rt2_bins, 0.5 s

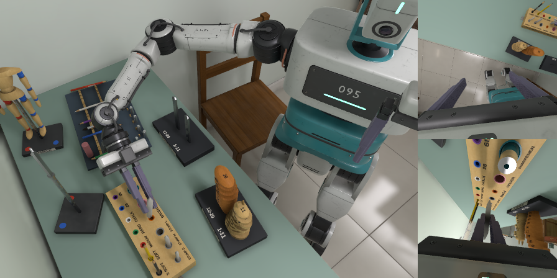R 536 -326 129, 39 74 -55, -92 37 -15, 14. L 349 128 417, 0 0 -100, 0 -100 0, 128. Base. Camera 761 -12 884, -52 -31 -80, -51 86 0

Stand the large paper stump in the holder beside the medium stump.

0 137 152 115 150 146 125 236 128 128 128 128 128 128 0 128 128 128
